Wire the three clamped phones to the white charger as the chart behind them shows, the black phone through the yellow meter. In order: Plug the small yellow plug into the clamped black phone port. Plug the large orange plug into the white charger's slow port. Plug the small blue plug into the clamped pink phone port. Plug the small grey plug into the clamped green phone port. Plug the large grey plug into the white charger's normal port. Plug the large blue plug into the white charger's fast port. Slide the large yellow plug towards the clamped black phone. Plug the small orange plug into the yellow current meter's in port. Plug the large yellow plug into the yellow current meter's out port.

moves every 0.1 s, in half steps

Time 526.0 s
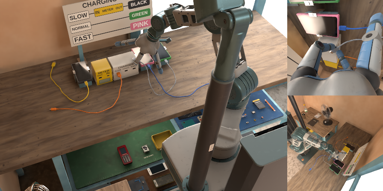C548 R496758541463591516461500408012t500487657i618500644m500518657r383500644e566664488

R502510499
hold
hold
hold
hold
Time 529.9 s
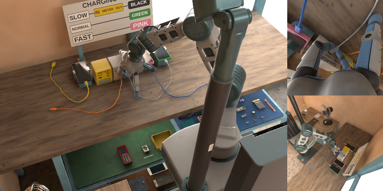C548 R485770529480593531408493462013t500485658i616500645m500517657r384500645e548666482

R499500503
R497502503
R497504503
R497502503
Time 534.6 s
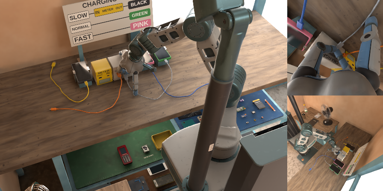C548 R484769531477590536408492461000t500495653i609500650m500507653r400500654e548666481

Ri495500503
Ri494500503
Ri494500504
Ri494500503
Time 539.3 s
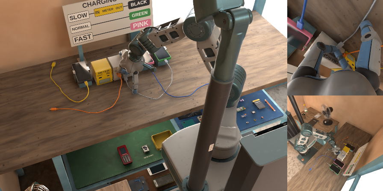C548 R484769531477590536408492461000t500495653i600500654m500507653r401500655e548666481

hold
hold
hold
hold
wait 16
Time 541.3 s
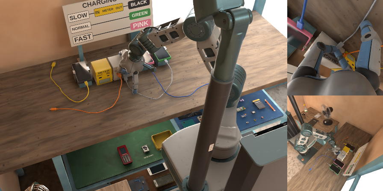C548 R484769531477590536408492461000t500495653i600500654m500507653r401500655e548666481

hold
hold
hold
hold
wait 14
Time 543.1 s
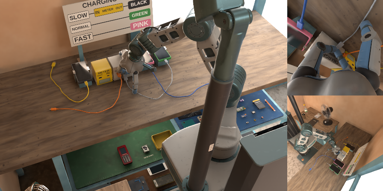C548 R484769531477590536408492461000t500495653i600500654m500507653r401500655e548666481

hold
hold
hold
hold
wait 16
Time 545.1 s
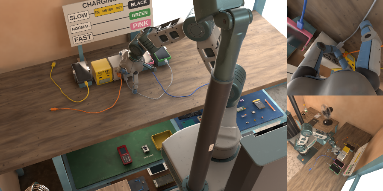C548 R484769531477590536408492461000t500495653i600500654m500507653r401500655e548666481

hold
hold
hold
hold
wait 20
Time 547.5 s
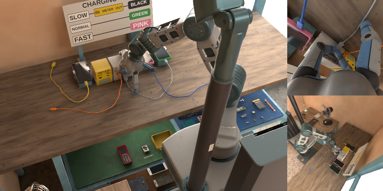C548 R484769531477590536408492461000t500495653i600500654m500507653r401500655e548666481

hold
hold
hold
hold
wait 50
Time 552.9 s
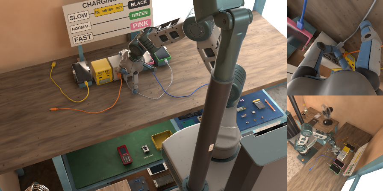C548 R484769531477590536408492461000t500495653i600500654m500507653r401500655e548666481

hold
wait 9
R502480495t500514491i497500502m500476483
R507458484t500511493m500480486
R516438464498502501500t500505496i505500498m500487491r495500498
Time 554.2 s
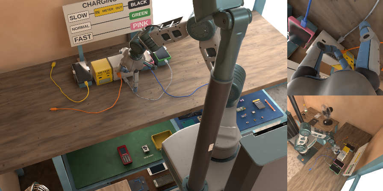C548 R485763529477590536408492461000t500495653i597500656m500508653r402500655e551664480

R525434443496504500500t500494501i517500490m500501499r483500490
R535458421487510501500t500486504i520500487m500512504r479500487
R543486408481518501500t500486504m500514504r482500488
R548504404474522500500i513500490m500511504r487500490
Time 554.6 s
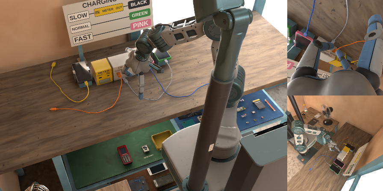C548 R492756512479593529405488471018t500481657i617500644m500518656r381500643e562659473

R549508401469522497500t500497501
R549508401462522491500i506500495
R548508404454522486500
R546508404445522481500
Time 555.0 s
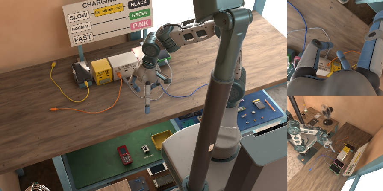C548 R503758491488599505401488490022t500480657i624500638m500520657r376500638e570657470

R546510409442522480500
R540522426448520482500
R529536448457516485500
R514544475475508491500
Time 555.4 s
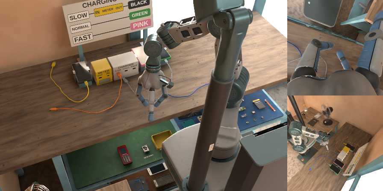C548 R510764477498597475400499504022t500480657i624500638m500520657r376500638e567658474

R503542497
R500528504
hold
hold
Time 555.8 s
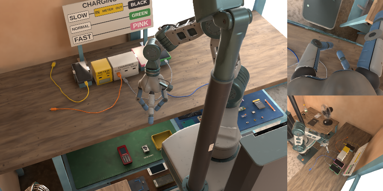C548 R510768477499596473400500505022t500480657i624500638m500520657r376500638e562660477

hold
hold
R498516501
R497530499498502501500
R496532484
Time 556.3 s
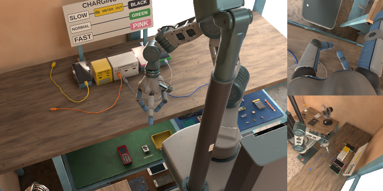C548 R510771477499596472400500505022t500480657i624500638m500520657r376500638e560661478

R494522468
R495512455
R493504449
R494500447
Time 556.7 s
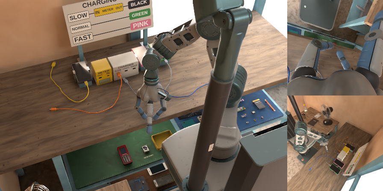C548 R508775469498596472400500506022t500480657i624500638m500520657r376500638e558661476

R494498447e500500483
R494498447e500502483
R494498447
R491500445
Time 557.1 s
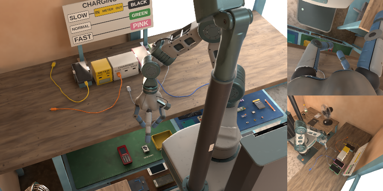C548 R507774458498596472400500506022t500480657i624500638m500520657r375500637e558660472

R491498450r501500501
R490484465
R492470484
R494460500
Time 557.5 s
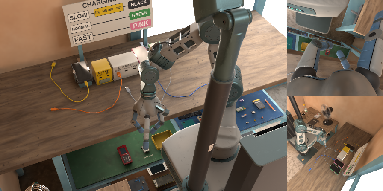C548 R505771450498596472400500505022t500480657i624500638m500520657r376500638e558659470

R495458509
R497472508
hold
R498500501
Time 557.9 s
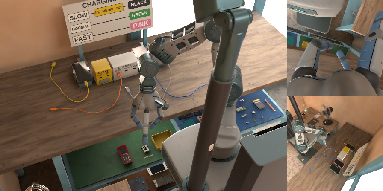C548 R504765451498596472400500505022t500480657i624500638m500520657r376500638e561658470

hold
hold
R499506520
R500512539
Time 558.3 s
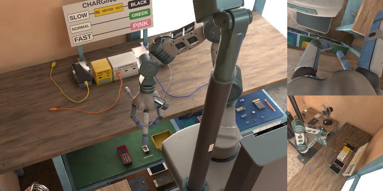C548 R504766452498596472400500505022t500480657i624500638m500520657r376500638e561658471

R500516554501498497500
R499518558
R498522555
R500528548
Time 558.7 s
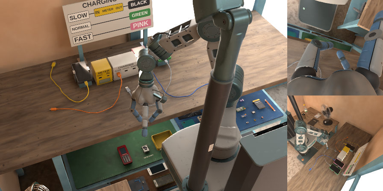C548 R504770464500596472400501504022t500480657i624500638m500520657r376500638e557660474

R499530530
R499528513
R499518503
hold
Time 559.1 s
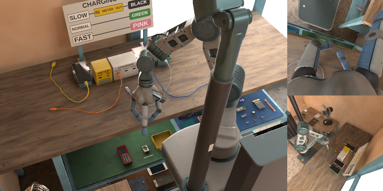C548 R504775468500596472400501504022t500480657i624500638m500520657r376500638e554662477

Rr499500499
Rr498500498
hold
hold
R500500485r501500501
